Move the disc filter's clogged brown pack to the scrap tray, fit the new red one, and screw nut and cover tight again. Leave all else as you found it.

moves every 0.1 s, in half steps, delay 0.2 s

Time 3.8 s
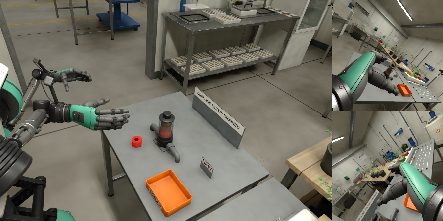C537 R469619406577514562564486424096t515488623i521606624m504606625r487607622l472604602e430590320 L408654496570515430429527435096t515512623i521394624m504394625r487393622l472396602e323709459

hold
R499494499 L500494500
R497484500e509498497 L499484499e500486500
R497470500e513492496 L497472500e497472497
R497458497501500499500e507478496 L499460499501500499500e497460497
R496452499e503472494 L499452499e496456501
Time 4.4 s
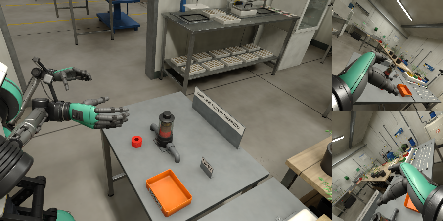C537 R468616407577514562564485424096t515488623i521606624m504606625r487607622l472604602e430590320 L408652496570515430429528435096t515512623i521394624m504394625r487393622l472396602e323708459

R497444500e502470493 L497444500e496452510
R500450500e500470494 L499450501e496454507
R503458500e499468496 L500458500e497458500
R503462500e499468499 L501460499e496458499
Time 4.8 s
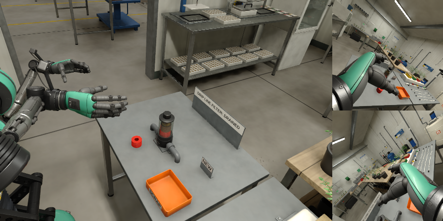C537 R468605406577513562564485424096t515488623i521606624m504606625r487607622l472604602e431584319 L408641496570515430429528435096t515512623i521394624m504394625r487393622l472396602e323699460

R500460500e499468499 L500460500e497458500
R500462500e499468499 L500462500e496458499
R500462500e500468497 L500462500e497458497
R500458500e500468497 L501458501e497456500
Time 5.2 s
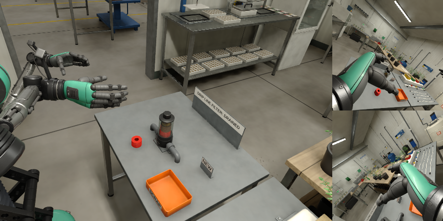C537 R468596406577513562564485424096t515488623i521606624m504606625r487607622l472604602e431577318 L408632496570515430429528435096t515512623i521394624m504394625r487393622l472396602e322690460

R500460500e501466499 L501460501e497456500
R501462501e501468499 L500462500e496456499
R501462501e501470499 L500460500e496458499
R503460500e503472497 L500460500e497458500
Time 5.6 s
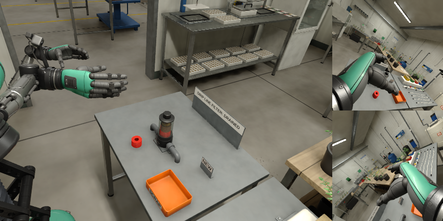C537 R468587406577513562564486424096t515488623i521606624m504606625r487607622l472604602e431570317 L408623496570515430429528435096t515512623i521394624m504394625r487393622l472396602e322680461

R503464500e506474497 L501464499499500501500e497458497
R500472500e508476500 L503472500e497460491
R500484500e510488502 L501484501e497470491
Re508502500
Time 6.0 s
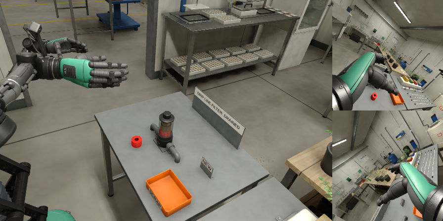C537 R468579406577513562564485424096t515488623i521606624m504606625r487607622l472604602e432564317 L408615496570515430429528435096t515512623i521394624m504394625r487393622l472396602e321671460

R501502501499500501500 L500500500
hold
R500496500
hold
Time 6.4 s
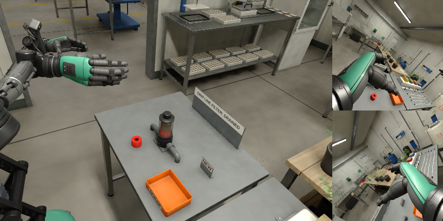C537 R469579407577514562564485424096t515488623i521606624m504606625r487607622l472604602e433563317 L408614496570515430429527435096t515512623i521394624m504394625r487393622l472396602e320667459

B501500500
B506501500
B514503500
B522505500
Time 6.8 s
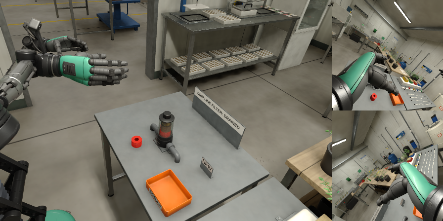C537 R469578406577514562564485424096t515488623i521606624m504606625r487607622l472604602e433563317 L408614496570515430429528435096t515512623i521394624m504394625r487393622l472396602e321667459

B529507499
B535508499
B538509499
B540509500
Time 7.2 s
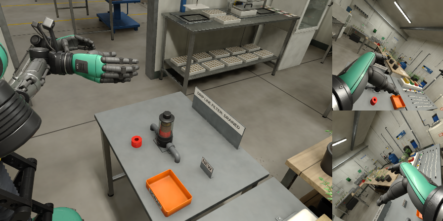C537 R478578412577514562563485424096t515488623i521606624m504606625r487607622l472604602e441563322 L418614501570515430429528435096t515512623i521394624m504394625r487393622l472396602e328667464

B540509500
B538508499
B535507499
B530506500
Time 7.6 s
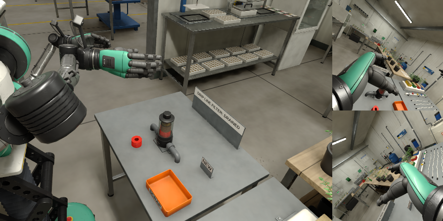C537 R493578421577514562563485424096t515488623i521606624m504606625r487607622l472604602e456563331 L433614511570515430429527435096t515512623i521394624m504394625r487393622l472396602e343667473

B523505500
B516504499
B508502500
hold
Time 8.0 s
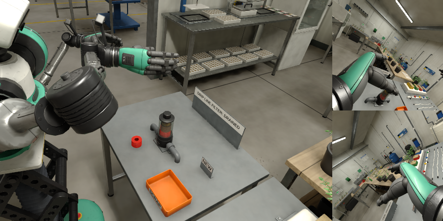C537 R505579427577514562563485424096t515488623i521606624m504606625r487607622l472604602e467563337 L445614517570515430429527435096t515512623i521394624m504394625r487393622l472396602e355667479

hold
hold
hold
hold
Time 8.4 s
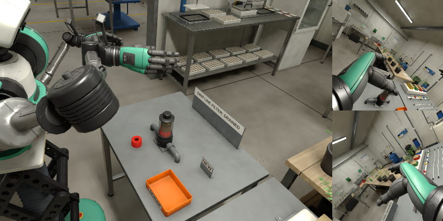C537 R504578427577514562563485424096t515488623i521606624m504606625r487607622l472604602e469563338 L445614517570515430429528435096t515512623i521394624m504394625r487393622l472396602e357667481

hold
hold
hold
hold
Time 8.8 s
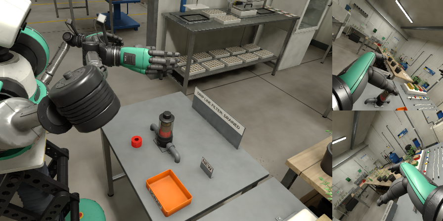C537 R505578428577514562563485424096t515488623i521606624m504606625r487607622l472604602e469563338 L445614517570515430429527435096t515512623i521394624m504394625r487393622l472396602e357667481

hold
Li501500500r500513502l500503502
Li502500500m501500500r501546492l502524507
Li502500500m502500500r502561468l506556494
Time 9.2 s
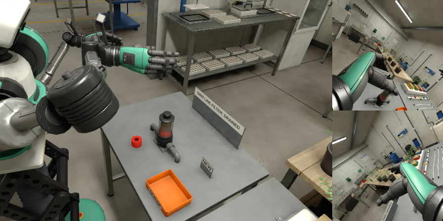C537 R505578427577514562563485424096t515488623i521606624m504606625r487607622l472604602e469563338 L445614517570515430429527435096t515512623i521394624m504394625r487393622l472396602e357667481

Lr502549450l507561465
Lr502522458l504538454
Lr501505479l501509465
Ll500500488
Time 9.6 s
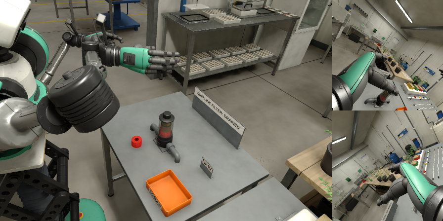C537 R505578427577514562563485424096t515488623i521606624m504606625r487607622l472604602e469563338 L445614517570515430429527435096t515512623i523394624m506394625r490459582l478460584e357667481

Lr500500495l501499495
L503500500r500499495
L511504497501502501500
L527510493504506501500e520502506
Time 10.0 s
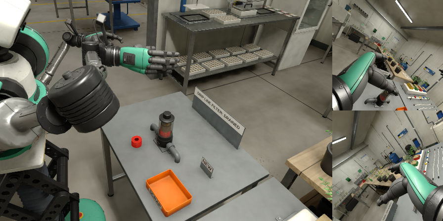C537 R505578427577514562563485424096t515488623i521606624m504606625r487607622l472604602e469563338 L445614517570515430429527435096t515512623i523394624m506394625r490461569l479462561e357667481

L544516488506510500500e534504509
L563522481508512503500e542504512
L578526472513514504500e552502517
L593528461517518506500e562498518
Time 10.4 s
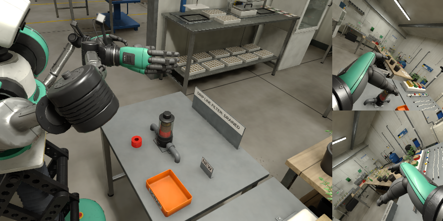C537 R505578427577514562563485424096t515488623i521606624m504606625r487607622l472604602e469563338 L452617515566518427425529440096t515512623i523394624m506394625r490460566l479461560e361668482

L603532448523522506500e569494522
L610534433528526509500e576488524
L613536421535528511500e580484526
L612536412541530511500e583476526
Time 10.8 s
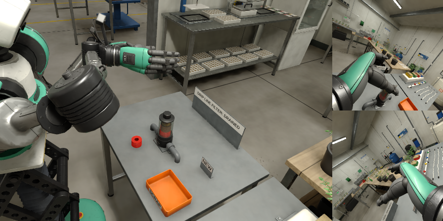C537 R505578427577514562563485424096t515488623i521606624m504606625r487607622l472604602e469563338 L472624505553531421416533457096t515512623i523394624m506394625r490460566l479461560e374667486

L605540407546530511500e582470524
L595542408554530512500e579464521
L584546414558530511500e576460521
L572548425559528510500
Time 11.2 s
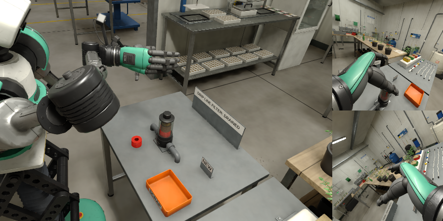C537 R505578427577514562563485424096t515488623i521606624m504606625r487607622l472604602e469563338 L494634486530559425407534489096t515512623i523394624m506394625r490460566l479461560e392663491

L559550440561526508500
L547548460561524508500
L539544477556520510500
L531536489552516508500e539458515
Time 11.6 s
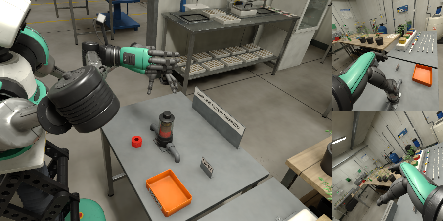C537 R505578427577514562563485424096t515488623i521606624m504606625r487607622l472604602e469563338 L508646473511588454406524523096t515512623i523394624m506394625r490460566l479461560e407653495

L524528499547514505500e529462513
L515522507538510505500e522470509
L511514509528506503500e517478506
L507510507518504502500e510486504
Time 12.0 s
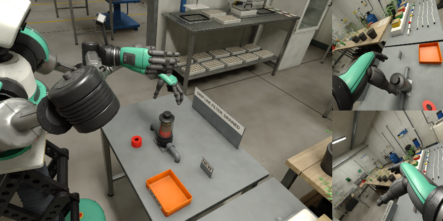C537 R505578427577514562563485424096t515488623i521606624m504606625r487607622l472604602e469563338 L514654472502599489409506540096t515512623i523394624m506394625r490460566l479461560e416644498

L503504503
hold
L500500500500500500500
hold
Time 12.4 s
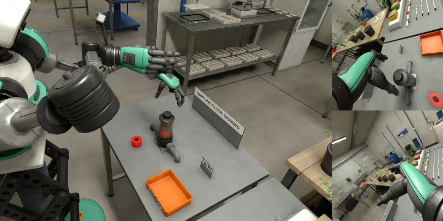C537 R505578427577514562563485424096t515488623i521606624m504606625r487607622l472604602e469563338 L515656474500600500409500543096t515512623i523394624m506394625r490460566l479461560e419641499

hold
L499512501t500495501i500509501m500506500
L500524503t500489501i500514501m500511500
L501528504t500489501i501514500m500512500
L501528504t500488500i501511500m500512500
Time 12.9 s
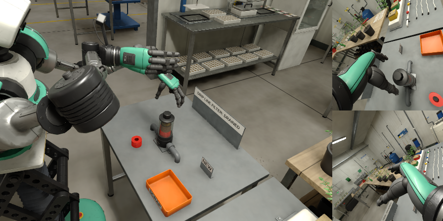C537 R505578427577514562563485424096t515488623i521606624m504606625r487607622l472604602e469563338 L515658475500600500410500543096t515509624i523400625m506397625r490460566l479461560e419641499

L501530504t500488500i500512500m500512500
L501528504t500488500i500506500m500512500
L501526504t500489500i500505500m500510500
L500528503t500496500i500504500m500505500
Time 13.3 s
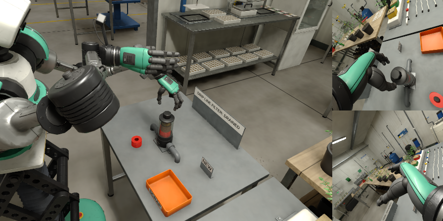C537 R505578427577514562563485424096t515488623i521606624m504606625r487607622l472604602e469563338 L516664475500600500410500543064t515494624i524417625m506413625r490460566l479461560e417643498

L500532503t500497500m500503500
L500534500t500498500i500502500m500502500
L500530500t500489499i500505500m500506499r500499498l500500498
L500526500t500499500i500501500m500501500r500499500l500500499
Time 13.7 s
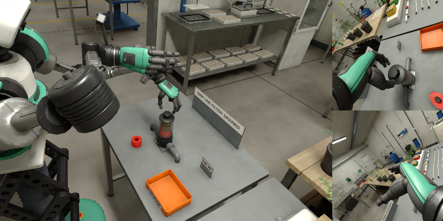C537 R505578427577514562563485424096t515488623i521606624m504606625r487607622l472604602e469563338 L516671476500600500410500543051t515487624i524421625m506421625r490460566l479461560e415645498

L500514500i500499500
Li500498500r500500501l500500501
hold
hold
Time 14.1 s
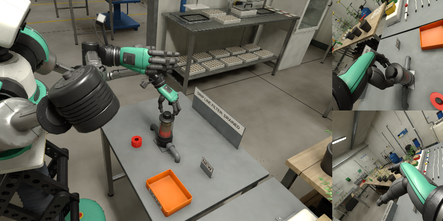C537 R505578427577514562563485424096t515488623i521606624m504606625r487607622l472604602e469563338 L516676476500600500410500543047t515484624i524422625m506423625r490459566l479461559e414647497

L500502500
L500506500
L499508499
L499508499
L500508500
L500510500
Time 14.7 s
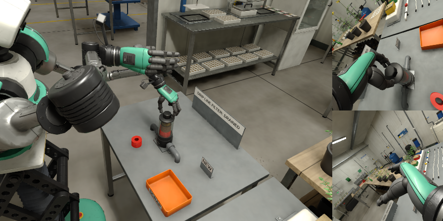C537 R505578427577514562563485424096t515488623i521606624m504606625r487607622l472604602e469563338 L516677476500600500410500543048t515485624i524422625m506422625r490459566l479461560e414647497

L500510500
L500508500
L500498500m501499500
hold
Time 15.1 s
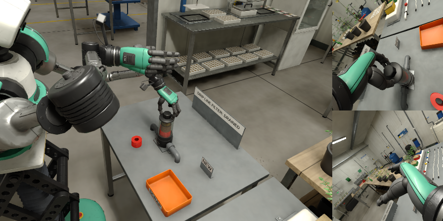C537 R505578427577514562563485424096t515488623i521606624m504606625r487607622l472604602e469563338 L516678476501600500410500543048t515485624i524422625m506423625r490459566l479461560e414648497

Lm501499500
L500500500
hold
Lm499500500
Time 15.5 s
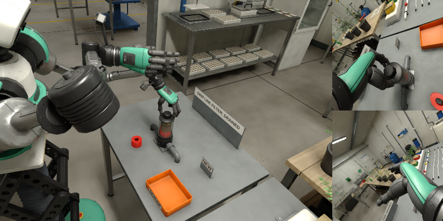C537 R505578427577514562563485424096t515488623i521606624m504606625r487607622l472604602e469563338 L516678476500600500410500543048t515485624i524422625m507422625r490459566l479461560e414648497

L499498499t500495500i500505500m499505500
L499494499t500489500i500511500m500510500
L499494499t500488500i500512500m500511500
L499496499500496500500t500489500i500511500m500511500
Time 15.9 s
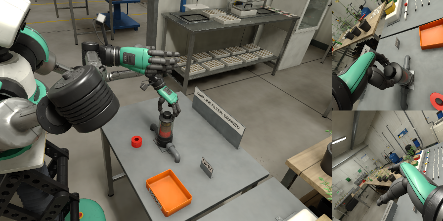C537 R505578427577514562563485424096t515488623i521606624m504606625r487607622l472604602e469563338 L516678476500600500410500543043t515483624i524425625m506424625r490459566l479461560e414648497

L499498499500494500500t500496499i499504499m500501499
L497498500500494500500t502479493i498511496m500507496r500500498l500499498
L497498500500488500500t505464485i497518493m499514493r500500497l501500497
L500498500499478501500t505468488i498518494m499514494l501500497
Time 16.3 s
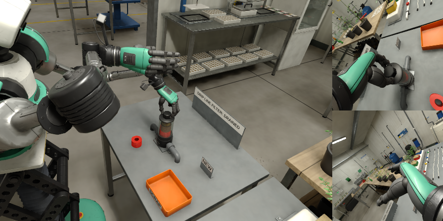C537 R505578427577514562563485424096t515488623i521606624m504606625r487607622l472604602e469563338 L516677476500600500408500540032t514477625i524430626m506431625r490459566l479461560e414648497

L500498500499456501500t505472490i498517495m499513495r500500497l501499497
L500498500501424501500t508468487i497519494m500515494r500500497l501500498
L500498503501400501500t511464485i496520493m500517493l500500498
L501498504501390501500t514463483i496521493m499519492r500500497l500500498
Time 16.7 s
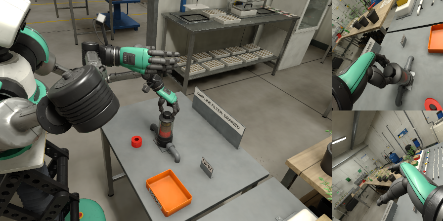C537 R505578427577514562563485424096t515488623i521606624m504606625r487607622l472604602e469563338 L515677475499600499401500516028t509474623i525431625m506431624r490459562l479460556e412649496

L500500503501390501500t515462483l500500498
L501500499500390503500m499516493r500499497l500499498e550480460
L503500500500390503500e563462464
L504500501501392501500
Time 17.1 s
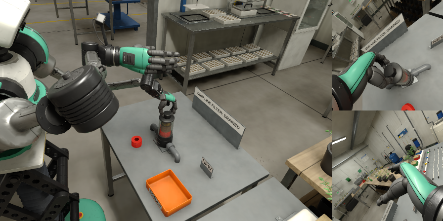C537 R505578427577514562563485424096t515488623i521606624m504606625r487607622l472604602e469563338 L515677475500600499419499441028t514475624i524431625m505433624r490460559l479460553e415653486

L503500500501414501500t504476493i498512497m500508497
L504500501501458501500t500497500i500501500m500501500r500500501
L504502501500492503500t500501500i500499500m500499500l500501501
Li500498500m500498500
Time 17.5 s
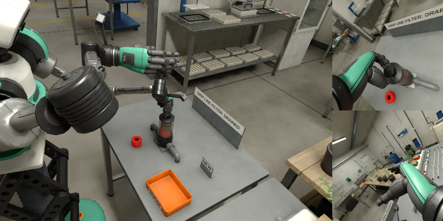C537 R505578427577514562563485424096t515488623i521606624m504606625r487607622l472604602e469563338 L515677475501600500474500403029t514476624i524431625m505433624r490459558l479459552e427647475

Lt501500499i500497500m500497500
Lt502500499i500497500m500497500
Lt502506500i500493500m500492501r500500502l501500502
Li500495500m501494501l500500503
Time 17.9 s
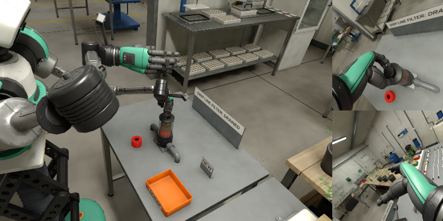C537 R505578427577514562563485424096t515488623i521606624m504606625r487607622l472604602e469563338 L515677476500600500474500403035t513480624i524428625m505431624r490459559l478460553e428646474

L501498501500524500500i500498500l500500503
L501498501500568497500t501500500r500500502l500500503
L499498501500598497500t500498500m500499500l500500503e443524577
L496498501500608500500r500500502
